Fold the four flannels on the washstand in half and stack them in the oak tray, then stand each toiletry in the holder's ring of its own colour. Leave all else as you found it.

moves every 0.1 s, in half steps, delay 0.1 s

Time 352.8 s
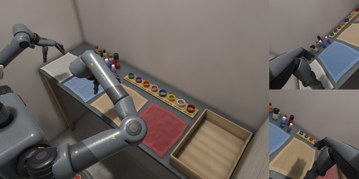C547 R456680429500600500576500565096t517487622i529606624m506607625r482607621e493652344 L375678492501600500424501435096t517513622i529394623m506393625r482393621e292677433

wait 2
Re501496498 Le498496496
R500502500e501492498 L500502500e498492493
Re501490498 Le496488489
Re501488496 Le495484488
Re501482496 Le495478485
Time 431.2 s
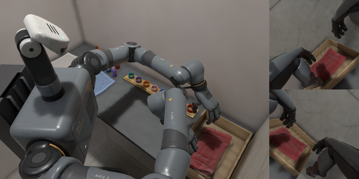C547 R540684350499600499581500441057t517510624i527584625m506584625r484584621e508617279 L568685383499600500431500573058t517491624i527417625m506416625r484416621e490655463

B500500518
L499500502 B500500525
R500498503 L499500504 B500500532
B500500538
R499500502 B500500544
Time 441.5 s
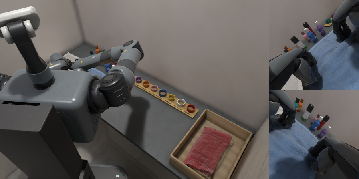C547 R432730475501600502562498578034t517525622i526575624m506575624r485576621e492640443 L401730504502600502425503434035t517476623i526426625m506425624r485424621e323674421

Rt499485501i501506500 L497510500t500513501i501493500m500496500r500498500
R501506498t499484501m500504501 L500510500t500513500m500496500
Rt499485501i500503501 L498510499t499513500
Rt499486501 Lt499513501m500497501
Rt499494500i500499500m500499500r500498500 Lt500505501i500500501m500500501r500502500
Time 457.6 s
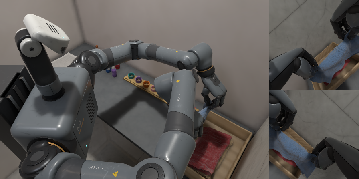C547 R546667354498600500581502441000t514544621i525558624m506562625r487554621e507605283 L573668386498600501431497572000t519454620i525439625m506441624r487446621e495650460

R521514510 L522512511
R521516510503500500500 L522514511502502501500
R519518508502500501500 L521516510
R518518507503500503500 L518518507502500501500
R515520505 L515518505503500500500
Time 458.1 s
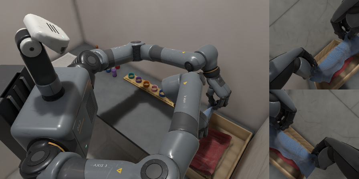C547 R552671357497600502581504441000t514544621i525558624m506562625r487554621e509609286 L579672388497600502431496572000t519454620i525439625m506441624r487446621e497650458

R510520503502500501500 L510518503503500500500
R506520502502502501500 L507520501502500501500
R504522501503500503500 L504524501502500501500
R503526500503500503500 L504526501503500503500
R503528500503500503500 L504526501503500503500
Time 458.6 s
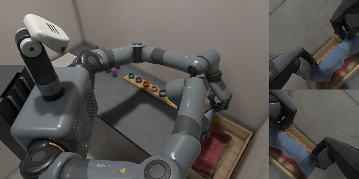C547 R554678357494600505580507441000t514544621i525558624m506562625r487554621e510612286 L581679389495600505431493572000t519454620i525439625m506441624r487446621e498652456

R503530500503500503500 L503528500502500504500
R503530500503500503500 L503532500502500504500
R502532501503500503500 L503532500503500503500
R502532501503500503500 L503532500503500503500
R501532498503500503500 L501532498503500503500
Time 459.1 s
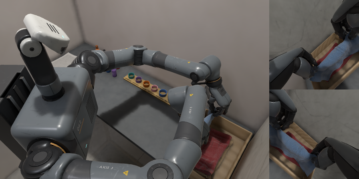C547 R555686358492599507580511441000t514544621i524558624m506562625r487554621e511617287 L582687389492599507431490572000t519454620i525439625m506441624r487446621e498654454

R501530498503500505500 L501532498503500503500
R503530497 L503530497503502503500
R504528495503502503500 L505528497503502505500
R505528494505502504500 L507526495503500505500
R508526494505500504500 L509524489503500503500
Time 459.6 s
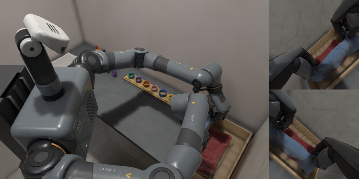C547 R556694357489599510579515441000t514544621i524558624m506562625r487554621e511621286 L583695389488599510432485572000t519454620i525439625m506441624r487446621e500656451

R509526489503500503500 L510526488503502503500
R510524488503502503500 L513524488
R512522489 L513522488502502501500
R512522489 L515520489
R512520489500502500500 L514520486500502500500
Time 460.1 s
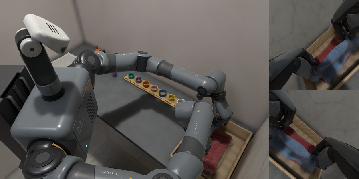C547 R559701354487598512578518440000t514544621i524558624m506562625r487554621e511625284 L587702385487598512434482573000t519454620i525439625m506441624r487446621e503658446

R512520489 L514520486500502500500
R513520488502502501500 L514520486
R513520488502504501500 L516520485500502500500
R513520488 L516520485502504501500
R513520488500502500500 L516520485
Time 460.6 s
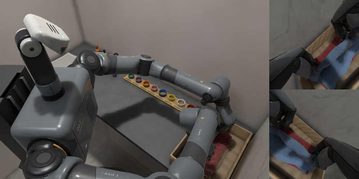C547 R563706351486598513576519438000t514544621i524558624m506562625r487554621e511628284 L591707381486598513436481574000t519454620i525439625m506441624r487446621e506659439

R512520489500502500500 L517518486501502498500
R512520489500502500500 L516520485501504498500
R513520488500504500500 L516520485
R513518488 L514518486500502500500
R513518488502502501500 L514520486500502500500
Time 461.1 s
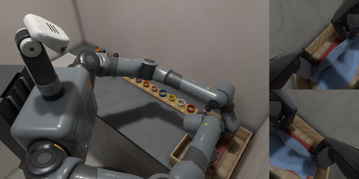C547 R567712347486598514575519436000t514544621i524558624m506562625r487554621e511631284 L596713377486598514438481576000t519454620i525439625m506441624r487446621e509659431

R512520489502502501500 L514520486500504500500
R511520491502504501500 L514518486
R511516491 L513516488502502501500
R509514492500502500500 L512514489502502501500
R506514492500502500500 L512512489
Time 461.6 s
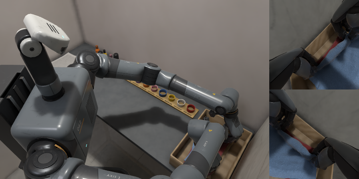C547 R569716345486598515573520435000t514544621i524558624m506562625r487554621e511634285 L599717374486598515439480577000t519454620i525439625m506441624r487446621e512658423

R506512492500502500500 L511512491500502500500
R508510494500502500500 L509510492
R507510495 L506510492500502500500
R505508494500502500500 L506510492
R504506495 L507506495500502500500
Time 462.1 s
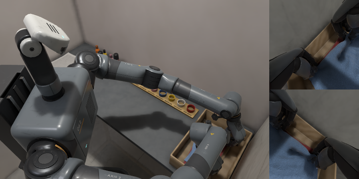C547 R571719343486598515572520434000t514544621i524558624m506562625r487553621e511636285 L602720372486598515441480578000t519454620i525439625m506441624r487446621e514657416

R503506497 L504504495
R503504497 L503504497
hold
hold
hold
L500500500
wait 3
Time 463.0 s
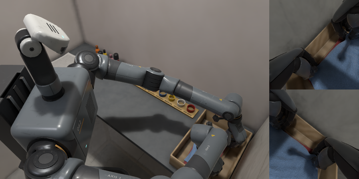C547 R572720343486598515572520433000t514544621i524558624m506562625r487554621e511636285 L603721371486598515441480578000t519454620i525439625m506441624r487446621e514656413

hold
Rt509533481i498477489 Lt504470482i498526489
Rt507523489i499483493m500488495r500501500 Lt502480489i498520492m500509496r500499500
R500500500502502501500t504503499i500495498m500494498r500505500 Lt499500499i499508497m500502499r500495500
Rt503489502i500504500m500500499r499508499 Lt498514503i500499499m500497500r499491500
Rt503489502i500503500m500498499r499506499 L501498498t497514503i500501499m500498500r499494500
Rt503483502i501509500m500505499r499509500 Lt498520503i501493501m500492501r499492500
Rt501492501i500504500m500503500r500503500 L501498498500502500500t499508501i500496500m500497500r500497500
R500498500t500492500i501507500m500507500r499507500 Lt500508500i501492500m500493500r499493500
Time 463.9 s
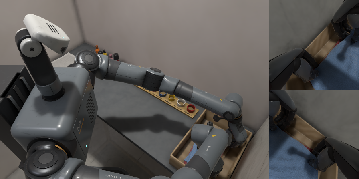C547 R572720343485598516571521433020t517528624i525565624m506564624r486564621e511637285 L603721371486598515442480579020t517473624i525436625m506435625r486436620e514656412

Rt499495500i500505500m500506500r499506500 Lt500504500i501494500m500494500r499494500
Lm500495500
Rt500498500 L500498500
R503498500 Lr500498501
hold
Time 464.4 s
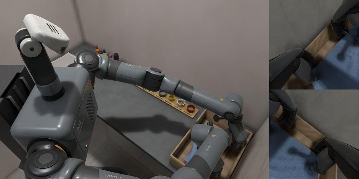C547 R572720343485598516571521433030t517524623i526570624m506570624r485570621e511637285 L603721371486598515442480579030t517476624i526430625m506430624r485431620e514656412

R500496500 L501496498
R498494499 L500494500r500499500
R500490500 L500490500
R500488500498500499500 L500488500
R500486500 L500484500r500499500
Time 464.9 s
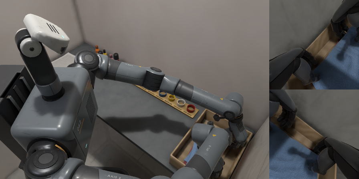C547 R572718343486598516571521433030t517524623i526570624m506570624r485570621e511635285 L603719371486598515442480579030t516477624i526430625m506430624r485430621e514655413

R500484500498498499500 L497482500498498499500
R500482500498498499500 L496482502
R497482500498498499500 L496484505500498497500
R499486502497498497500 L496484505497498497500r500501500
R500488500497498497500t500499500i500501500m500501500r500501500 L496488505497496497500t500501500i500499500m500499500r500500499
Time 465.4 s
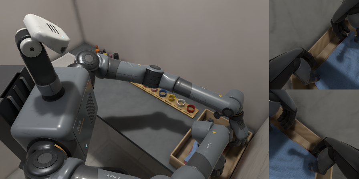C547 R572714343487598514572519434030t517524623i526570624m506570624r485570621e511633284 L602715371488598514440481578030t516477624i526430625m506430624r485429621e514656419

R499490502497496497500 L496490505497496497500
R499492502t500497500i500503500m500503500r500503500 L495492506t500503500i500497500m500497500r500497500
R496492502497496497500 L492494506497498497500m500497500
R495492503497496497500t500496500i500504500m500504500r500503500 L492492506497496497500t500503500i500497500
R493492502498496496500t500496500i500503500m500503500r500503500 L491492508497494497500t500503500i500497500m500497500r500497500e490504531
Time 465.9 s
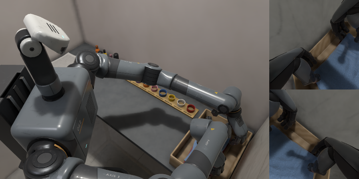C547 R572712343489599511575515436035t517521623i526573624m506573624r485573621e511631284 L601713373490599511438485577035t516479624i526427625m506427624r485427621e512658425

R492494503497496495500i500503500m500503500r500503500 L488494508495494496500e489504535
R492494503495494496500t500496500i500503500m500504500r500504500 L485494508495494496500t500504500i500496500m500496500r500496500
R492494506495494496500i500503500 L484496510495494496500t500503500i500498500m500498500r500498500
R490494505495494496500t500496500i500504500m500504500r500504500 L484496513497494495500t500505500i500495500m500495500r500495500
R489496507495494496500 L482496511497494495500t500502500i500498500m500498500r500498500
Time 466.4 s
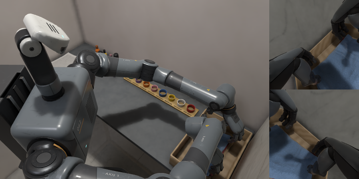C547 R570710344493599507578510439045t517516623i526577624m506578624r485578621e511629284 L598711375493600507433490574044t516483624i526423625m506423624r485423621e507661434

R490496505497494495500t500495500i500505500m500504500r500505500 L481494513495494496500t501505500i500495500m500495500r500495500
R489496507497492495500t500497500i500503500m500502500r500503500 L481496513495494496500t501502500i500498500m500498500r500498500
R489496507497492495500t500497500i500503500m500503500r500503500 L481498513497492495500t500504500i500497500m500497500r500496500
R486498507497492495500 L480498512497492495500i500498500m500498500
R489498504495494496500 L482498511495494496500t500502500
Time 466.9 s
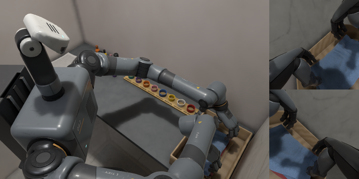C547 R567709345497600503583504444054t517511623i527582624m506582624r484583621e511627284 L593710378497600503428496569053t517488624i527419625m506418624r484418621e501664443

R492498503495496496500 L485498508495496496500
R493500505497496497500 L489500507
L492500503498498499500
R499500502
R500500500501500498500
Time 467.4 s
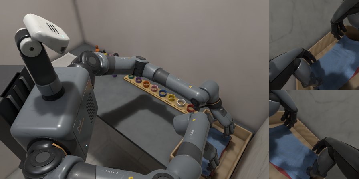C547 R565709346499600500585501447056t517511623i527583624m506583624r484583621e511626285 L589710380500600500426500567056t517489624i527417625m506417624r484417621e498665447

hold
R500500500500500500500 L500500500
L500502500
R500502500 L500504500
R500508500 L500510500
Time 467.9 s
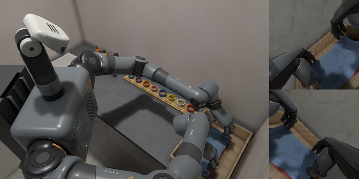C547 R565709346500600500585500447056t517511623i527583624m506583624r484583621e511626285 L590710380500600500426500567056t517489624i527417625m506417624r484417621e498665447

R498516499 L500516500
R498518499 L500520500
R498520499 L500520500500498500500
R498520499498498499500 L498520499
R497520500 L498520499498500499500
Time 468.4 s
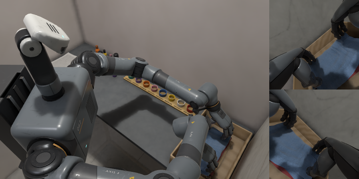C547 R565715346500600500585500448056t517511623i527583624m506583624r484583621e511629285 L590716380500600500425500566056t517489624i527417625m506417624r484417621e498667446

R499520502 L499520502
R500520500 L499520502
R500518500 L500518500
R500514500 L500514500
R498510499 L498510499
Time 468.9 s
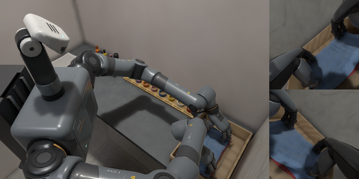C547 R565719346500600500585500448056t517511623i527583624m506583624r484583621e511631287 L590720380501600500425501567056t517489624i527417625m506417624r484417621e497669445

L498506499
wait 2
R500500500
L500500500
R500502500
L500502500
R500502500
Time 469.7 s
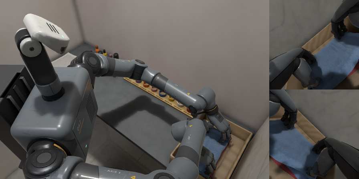C547 R565720346500600500585500448056t517511623i527583624m506583624r484583621e511632287 L590721380501600500425501567056t517489624i527417625m506417624r484417621e497669445

R500502500 L500502500
R500502500 L500502500
R500502500
R500502500 L500502500
R500502500
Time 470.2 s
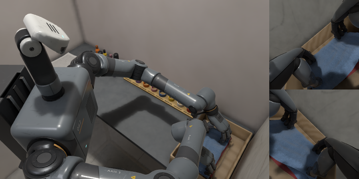C547 R565721346500600500585500448056t517511623i527583624m506583624r484583621e511632287 L590722380501600500425501567056t517489624i527417625m506417624r484417621e497670445

R500502500 L498502499
R500502500 L498502499
R500502500 L500502500
R498502499 L500502500
R498502499 L500502500
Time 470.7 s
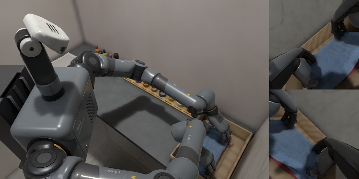C547 R565721346500600500585500448056t517511623i527583624m506583624r484583621e512632287 L590722380501600500425501567056t517489624i527417625m506417624r484417621e497670444

R500502500
L500502500
R500502500
R500504500 L500502500
Rm500500501
hold
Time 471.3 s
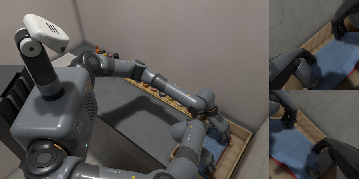C547 R565722346500600500585499448056t517511623i527583624m506583624r484583621e512633287 L590723380501600500425501567056t517489624i527417625m506417624r484417621e497670444

hold
R499500502m500499500
R499500502500502500500 L500502500
R499502502 L502502501500502500500
R500502503500504500500 L503502500500504500500
R499500504500504500500 L504500501500504500500
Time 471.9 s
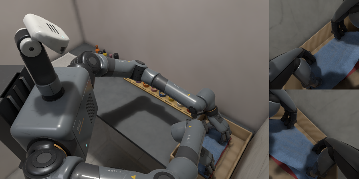C547 R565722346501600500584499446056t517511623i527583624m506583625r484583621e512633288 L590723380501600500426501568056t517489624i527417625m506417624r484417621e497670444

R499500504500504500500i500499501 L504500501500504500500
R499500504500504500500 L504500501500504500500
R499502504500504500500 L504500501500504500500
R499502504500504500500 L504500501500504500500
R499500504500504500500m500499499 L506500500500504500500i500499500
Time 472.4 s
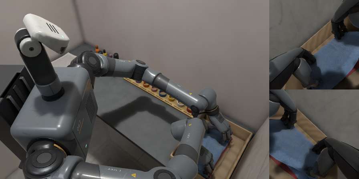C547 R565722348501600499582499443056t517511623i527583625m506583625r484583621e512634290 L591723380501600499429501570056t517489624i527417625m506417624r484417621e498669444

R500500506500504500500i500500499 L506500500500504500500m500499501
R500500506500504500500 L504502501500504500500
R499502504500504500500 L503502500500504500500
R499500504500504500500 L503500500500504500500m500499500
Rm500501500 L503500500
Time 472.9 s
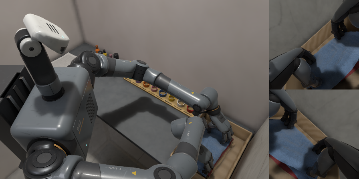C547 R565722349501600499580499440055t517511623i527583624m506582624r484583621e512634292 L592723380501600499432501573056t517489624i527417625m506417625r484417621e499668443

R500500503500502500500 L503502500500502500500
hold
Rm500500501 L500500500
hold
Lm500499499
Ri500499500m500499500 Lt500499500i500501500m500500499r500502500
R500498500 L500498500r500501500
R500494500 L500494500m500501500
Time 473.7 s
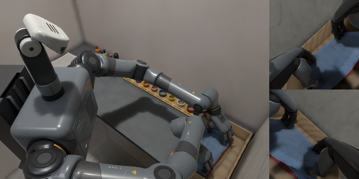C547 R565722349501600499579499439056t517511623i527583624m506583625r484583621e512634292 L592723380501600499432501574056t517489624i527417625m506417624r484417621e499668442

R500490500 L500490500
R500488500t500503500i500497500m500497500r500497500 L500488500t500498500i500503500m500502501r500503500
R500486500t500509500i499492500m500491500r501492500 L499484502t500492500i499508500m500507501r501508500
R500484500t500512500i499488500m500488500r501488500 L499484502t500489500i499512500m500512500r501512500
R498488499500498500500t500504500i500496500m500496500r501494500 L499488502t500489500i499511500m500511500r501510500
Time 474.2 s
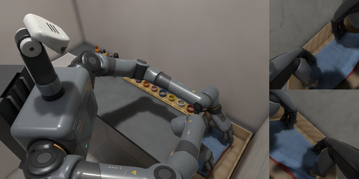C547 R565719349501600499579499439041t517518623i526575625m506575625r485576621e512632291 L592720380501600499432501574042t517483624i526425625m506424625r485425621e499667444

R498494499t501516498i499492499m500496499r501494500 L496492502502498501500t500492499i500504499m500502499r500505500
R497498500500498500500t500499500i500498500m500497500r500498500 L493496505502496501500t502476493i499513497m500507498r500505500
R493498502500496500500t500502500i500496500m500496500r500496500 L489500507500496500500t500499500i500501500m500502500r500501500
R490500505500496500500t500505499i500496499m500497499 L487500510500496500500t501492498i500506499m500504499
R489500507500494500500t502524493i499487497m500494498 L484500513500496500500t499511503i500495502m500499501
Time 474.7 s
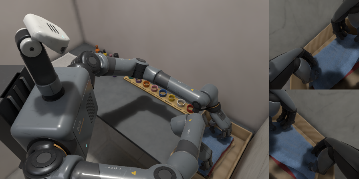C547 R564718349501600499581499441030t517523623i526570624m506570625r485570621e512631290 L590719381501600500431501572018t518467622i525435624m506432624r486432621e497667446

R486500507500494500500t500499500i500501500m500499500 L482500511500496500500
R488500505500496500500t501507499i500496500m500496500 L484500510500494500500
R490500505t499487504i501507502m500502501 L489500509
R495500503500498500500 L493500505t500501500
R497504503m500503501 L496506502
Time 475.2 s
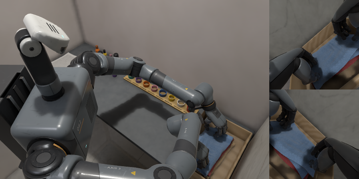C547 R561718351501600499583499444023t517528623i525567624m506567624r485569621e512631290 L587719384501600500428501569028t517476624i525431625m506431624r485431621e494668450

R499510502 L499512502
R500514500 L499514502
R500514500 L497514500
R498512499 L498510499
R498508499 L500508500
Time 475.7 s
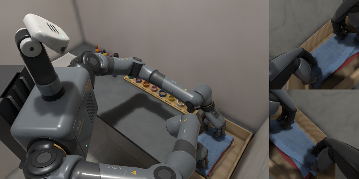C547 R561721351501600499583499445028t517525624i526569625m506569625r485569621e512633291 L586722385500600500428500569028t517476623i525431625m506431624r485431621e493669449

hold
hold
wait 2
R500502500 L500502500
R500504500
hold
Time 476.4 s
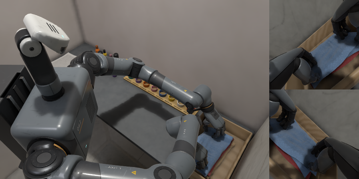C547 R561722351501600499583499445028t517525624i526569625m506569625r485569621e512633291 L586723385501600500428500569028t517476623i525431625m506431624r485431621e493670449

R500502500 L500502500
R500504500 Li500500499
hold
L500502500
Li500499500
